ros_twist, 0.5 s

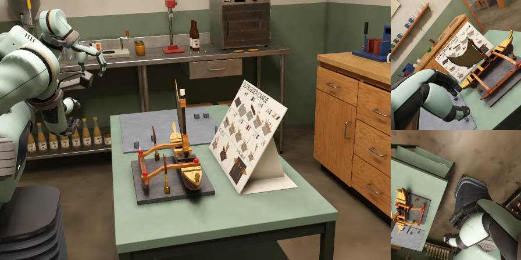R 339 -385 382, 34 93 -15, -28 -5 -96, 20, tips 13 23 105, 20 56 106, 5 56 105. L 359 180 355, 3 1 -100, -100 -1 -3, 30, tips 13 -18 104, 20 -61 105, 6 -61 105. Base. Camera 429 -1277 626, 17 93 -32, 98 -19 -5

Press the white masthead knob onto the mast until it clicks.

finished: true
